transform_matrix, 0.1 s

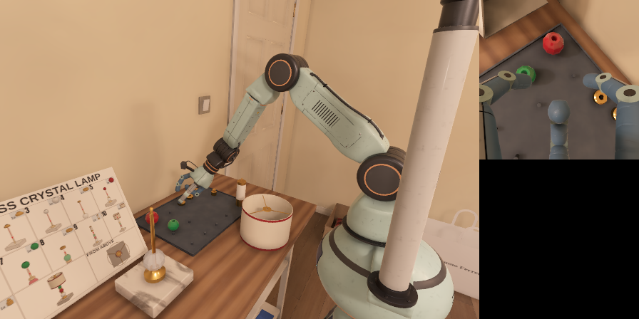R 625 58 106, 49 36 -79, 41 -90 -15, 58, tips 0 -47 141, 38 22 147, 18 -10 95. Base. Camera 13 726 612, 46 -81 -35, -86 -51 7
matrix: 0.768 0.407 0.494 0.625 0.247 -0.900 0.359 0.058 0.591 -0.154 -0.792 0.106; gripper: 0.058; thumb: 0.000 -0.047 0.141; index: 0.038 0.022 0.147; middle: 0.018 -0.010 0.095
base: 0.000 0.000 0.000

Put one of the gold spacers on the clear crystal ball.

matrix: 0.766 0.355 0.536 0.660 0.222 -0.929 0.297 0.023 0.603 -0.108 -0.791 0.098; thumb: 0.000 -0.047 0.140; index: 0.038 0.022 0.146; middle: 0.018 -0.010 0.096
